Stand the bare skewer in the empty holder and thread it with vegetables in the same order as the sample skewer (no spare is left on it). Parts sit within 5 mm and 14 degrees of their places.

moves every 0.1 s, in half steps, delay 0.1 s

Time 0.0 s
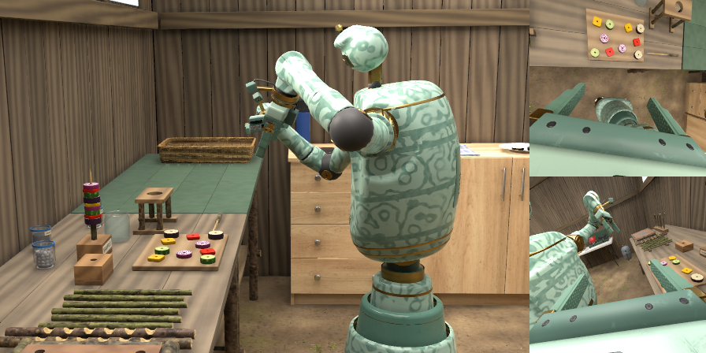C510 R503561794499507400401515502110e560602851 L500559688469590530528478594110e545538611

hold
B500502500
B501507501
L501500498 B502515502
B503523504
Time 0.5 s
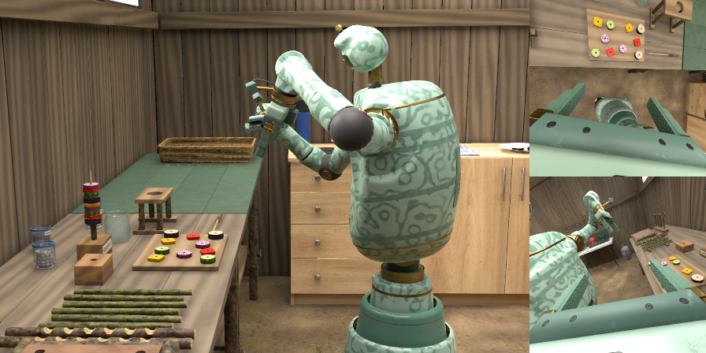C510 R502561792499507400401515502110e558602848 L499559686469590530528479594110e544538609

B503531505
R502498497 B504538506
B504544507
B505549508
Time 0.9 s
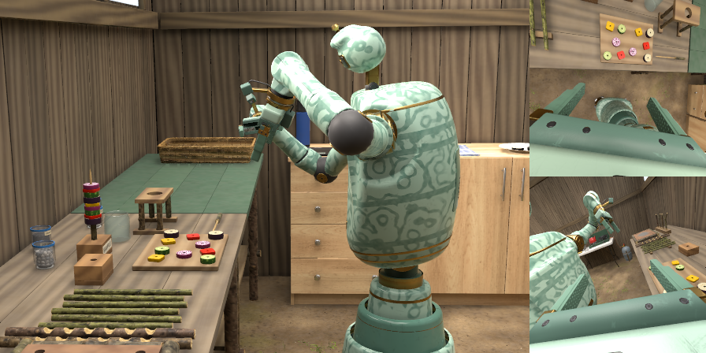C510 R497561778501507400401515500110e554602838 L496559672468590529526479594110e543538598

B506554508
B506559509
B506563510
B507564510
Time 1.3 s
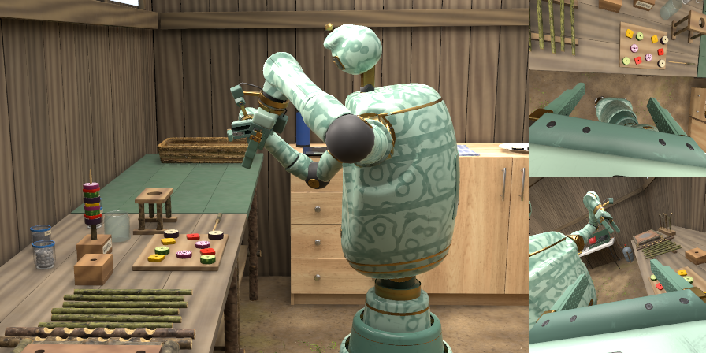C510 R489561753503507400401515498110e545602816 L491560648468590529524478595110e539538576

R501498498 B507565510
B507565510
B507566510
B506564510
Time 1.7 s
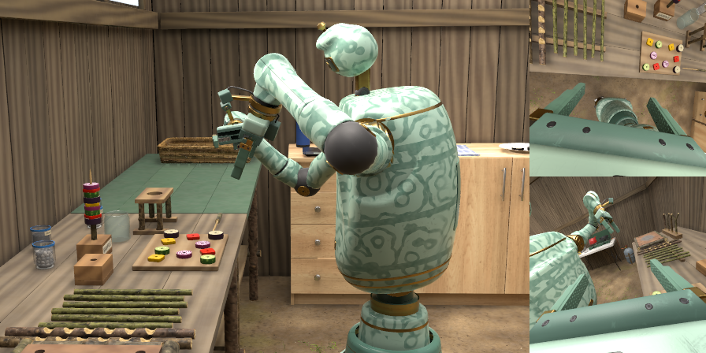C510 R480561720506507400401515495110e532602781 L485560614467590528521478595110e535538541

B506562510
B506558509
B506553509
B505549508
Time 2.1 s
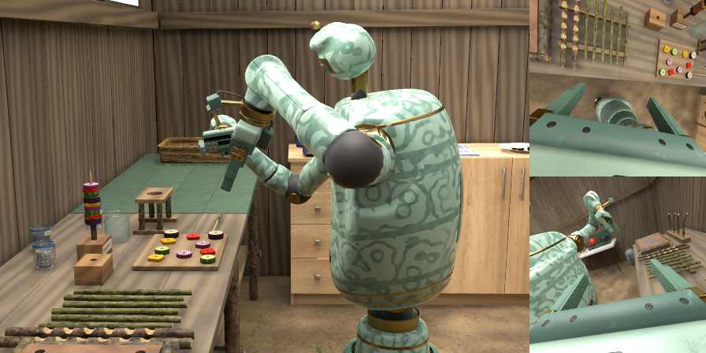C510 R474561696509507401401515492110e525602761 L481560591466590527518478596110e534538521

B504542507
B504536505
B503529504
B503522503
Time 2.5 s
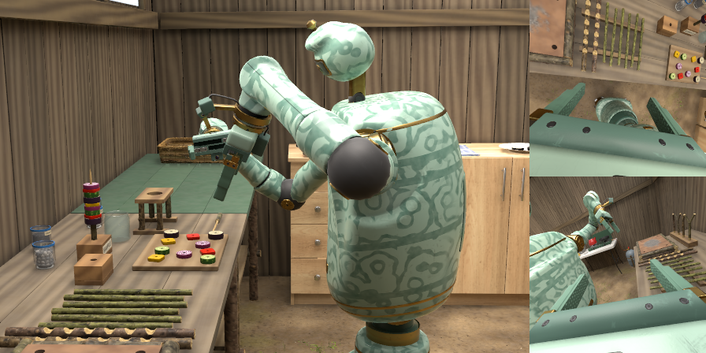C510 R469561676511507401402515490110e519602739 L479560571466590526517478596110e532538500

B502514503
B501507501
hold
hold
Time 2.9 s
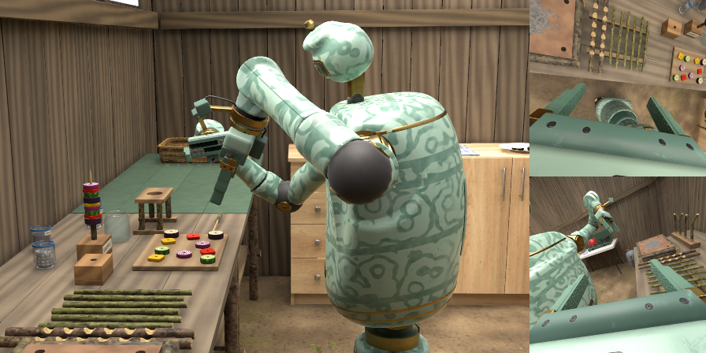C510 R468561672511507401402515490110e517602735 L478560567465590526516478596110e532538496

hold
hold
R495508516507500500496
R489518536516498501487
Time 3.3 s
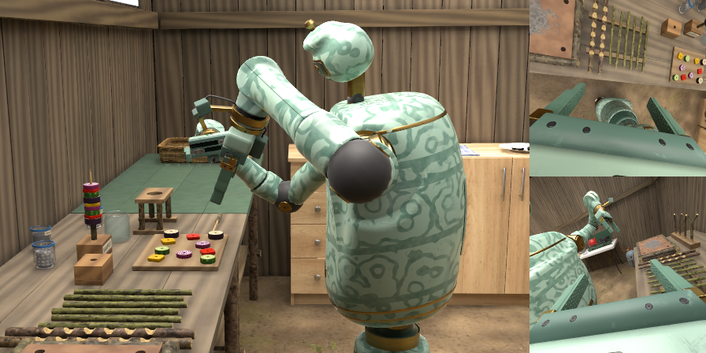C510 R468561672511508401402515490110e517602735 L478560567465590526516478596110e532538496

R478532560526498500500
R473544578535498501491
R469550592542498501500
R469552599547498502490
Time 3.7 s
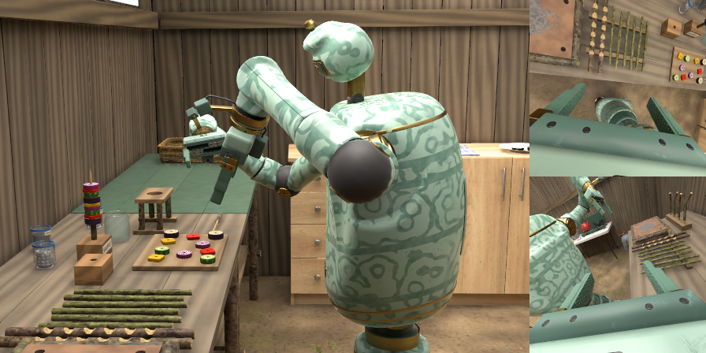C510 R462570688513532406402517492088e517588748 L478560567465590526516478596110e532538496

R469554602548498503500
R472554601550496504491
R474554605553496503500
R476554606556498503491
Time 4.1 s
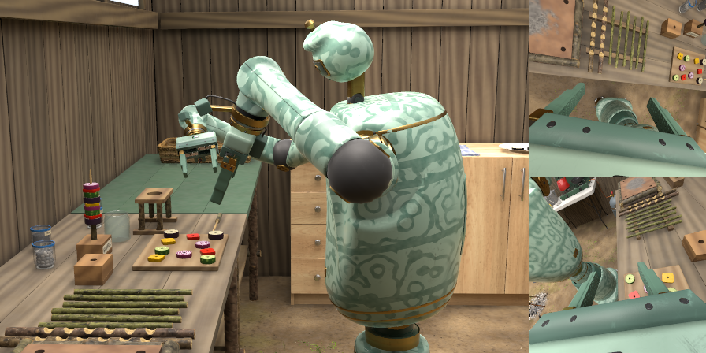C510 R456581709514562423402517495069e516571756 L478560567465590526516478596110e532538496

R480554608558498502500
R485552607560498503493
R490550603560498503500
R494546597559498505494
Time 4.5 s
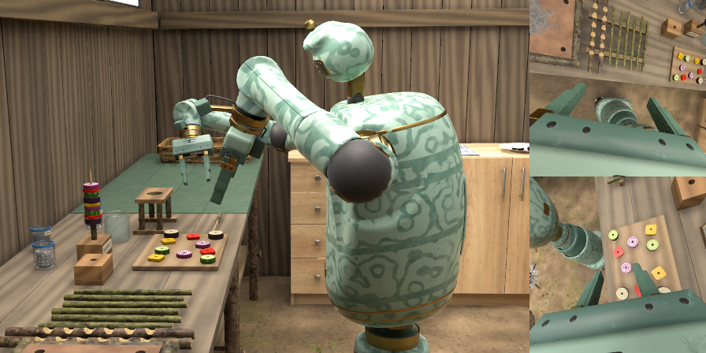C510 R453591729514585449401516500053e516561758 L478560567465590526516478596110e532538496

R499542593559496505500e510486507
R506538585559496505497
R516532577559498505500
R522528572561498506500e531486518
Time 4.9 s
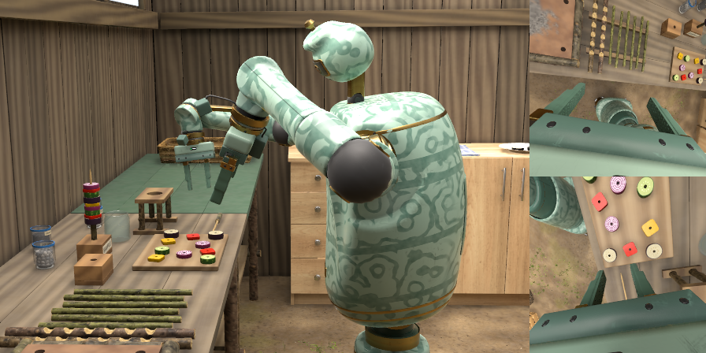C510 R454600751511599494401512505044e519557760 L478560567465590526516478596110e532538496

R528528566559498505500e537484520
R531532566556498506495e534486517
R527544568554498504500e533496515
R521556574550498504500e521504509
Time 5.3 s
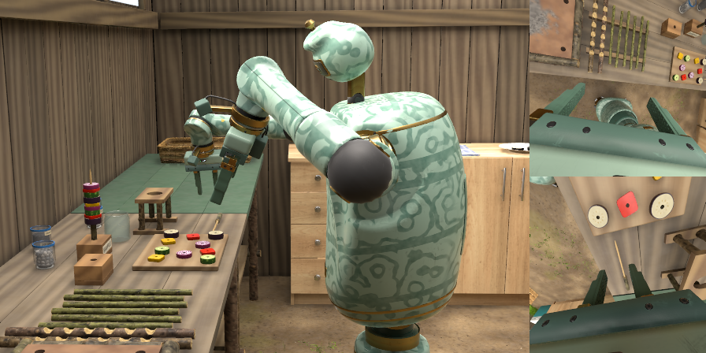C510 R459606763507595529400506506039e525555763 L478559567465590526516478596110e532538496

R515566569541498503500e516508505
R508566560531498504497e506512502
R503552543521498504500
R500536529512500503500
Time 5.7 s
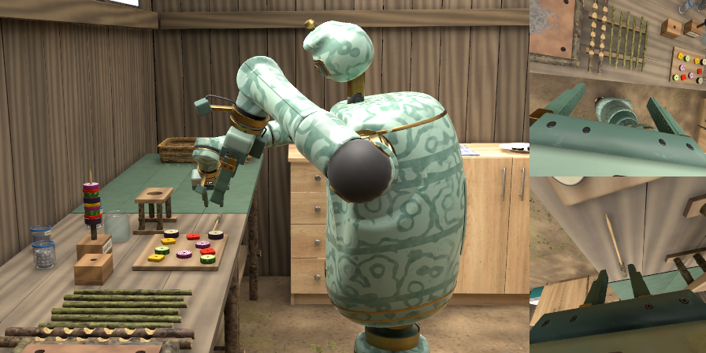C510 R462619777505584554400502506036e528556764 L478560567465590526516478596110e532538496

R500518514
hold
hold
hold
hold
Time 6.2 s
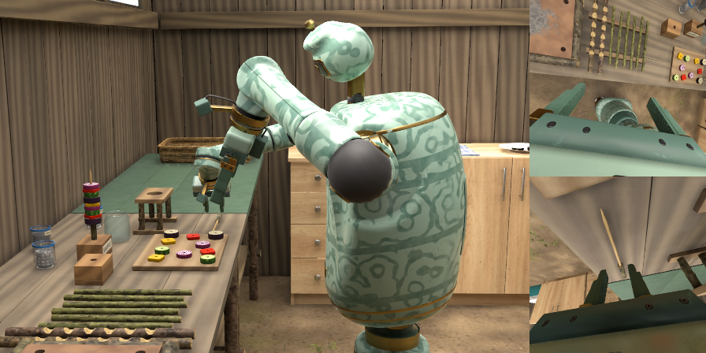C510 R462623779504582557400500506036e528558764 L478559567465590526516478596110e532538496

R501502513
R502506530500500500497
R502512552
R504516567500498500500
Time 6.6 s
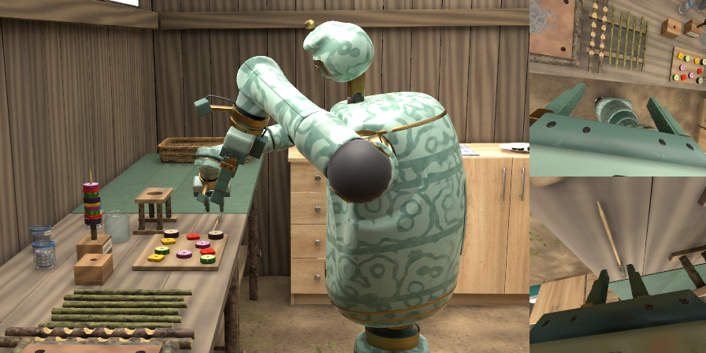C510 R462624785504582557400501506033e528559764 L478560567465590526516478596110e532538496

R505522570
R504528567500498500494
R503536554
R502540542
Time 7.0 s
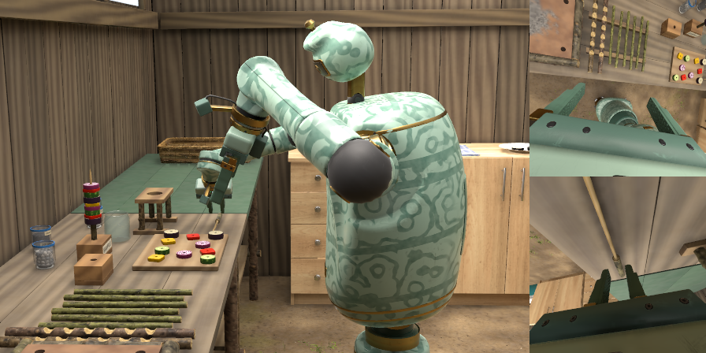C510 R462630799504582557400501505027e529561764 L478559567465590526516478596110e532538496

R501534527502500501500
R502526518
hold
R500504500500500500497
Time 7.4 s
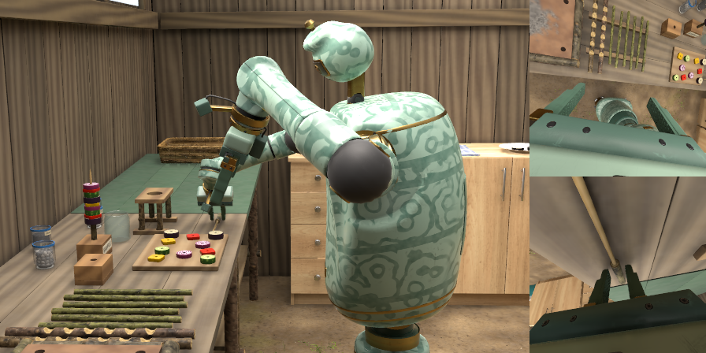C510 R463636803504582557400501505027e528564763 L478559567465590526516478596110e532538496

R501500498500500500497
R500500500500500500476
hold
hold
